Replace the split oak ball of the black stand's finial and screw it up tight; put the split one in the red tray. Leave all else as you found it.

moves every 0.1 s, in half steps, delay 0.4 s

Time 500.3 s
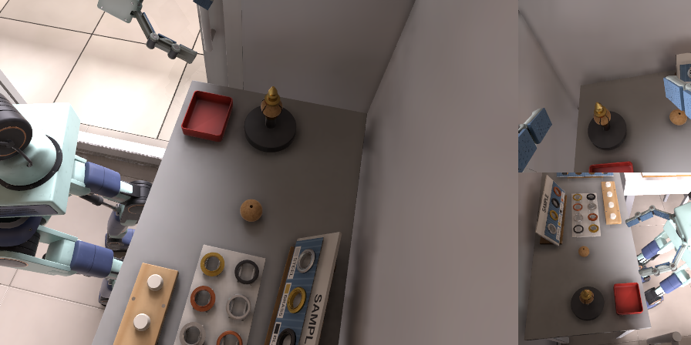C563 R476645403587548486486495401138e358587351

hold
R502500498
R505506493502506502500
R512514483509514505500
R523524472513522509500
R530534459517532510500
R533544449519540512500
R536552438523548514500
R537558428527556513500
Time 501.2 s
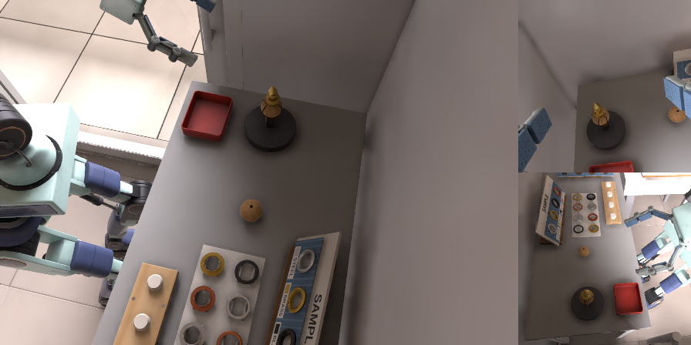C563 R478647401585550483482498402138e359587353

R537564424529564511500
R533552451537570507500
R534534495546576500500
R535526527550580495500e588518542
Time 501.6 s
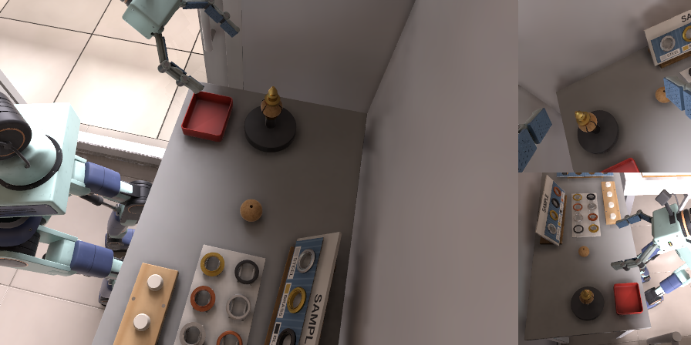C563 R485656390572561468454509412138e368585362

R536530543550580497500
R537534547550578499500
R535534555548574501500
R534532557543568504500e580534517
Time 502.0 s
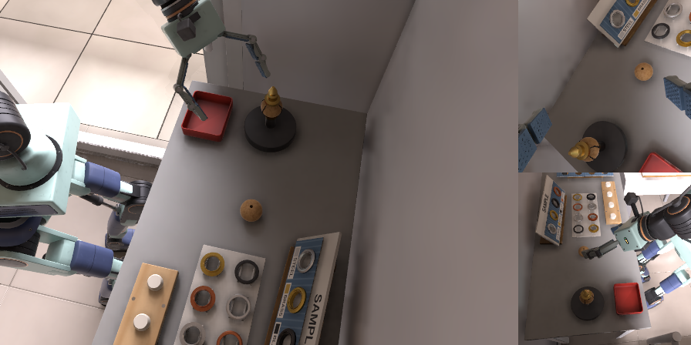C563 R493667380547577457416526453138e385586373

R534530557541564506500e577536509
R531526555537556509500e567536506
R527520552533550509500e558536502
R522514544527542508500
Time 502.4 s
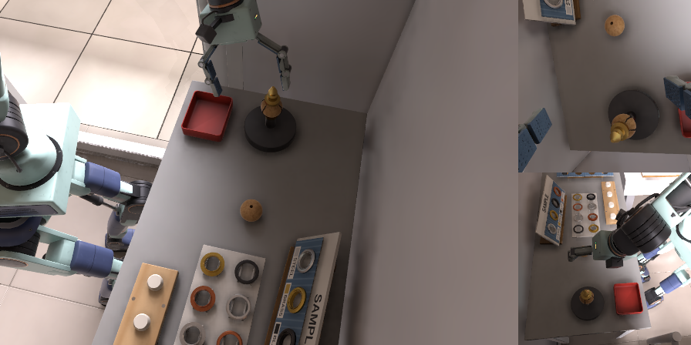C563 R502675392521593469408529527138e410595382

R519510534523532508500
R514506525517524506500
R509504515510514503500
R503502508
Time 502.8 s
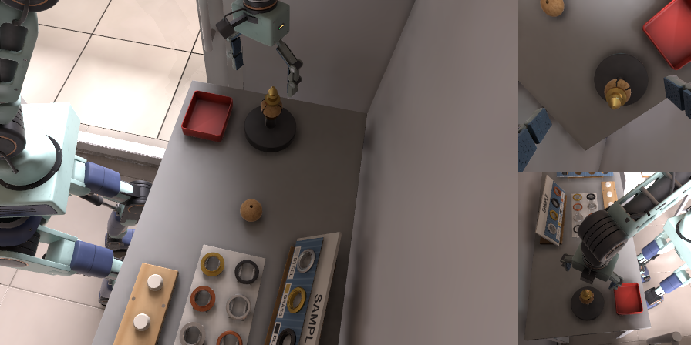C563 R507680403506599487425513565138e421601383

R500500502502502500500
hold
hold
R500500500500498500460
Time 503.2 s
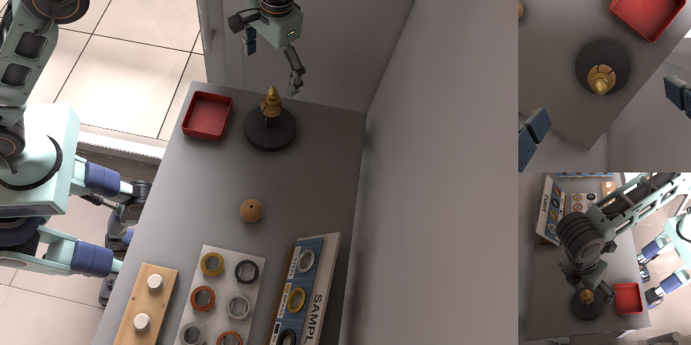C563 R511681409500600499439501579138e427605383

R502506498500498500460
R504518496500500500460
R505534493500500500460
R507546493500500500460
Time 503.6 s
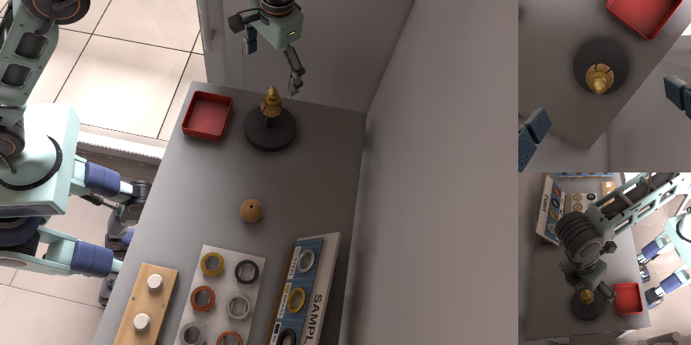C563 R511681409500600500439500580138e427606383

R506550495500500500460
R506548497500500500460
R502534498500500498471
R500520498
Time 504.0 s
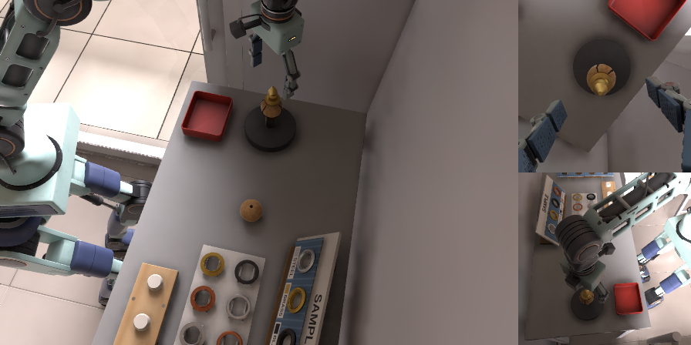C563 R511685408500600500439500579098e428606382

R498506500500500500500
hold
hold
R500500500500500500460
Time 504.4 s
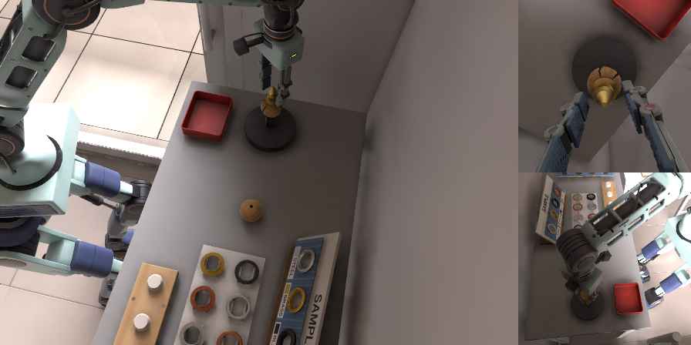C563 R513695407500600500439500579040e430608383

hold
hold
hold
hold
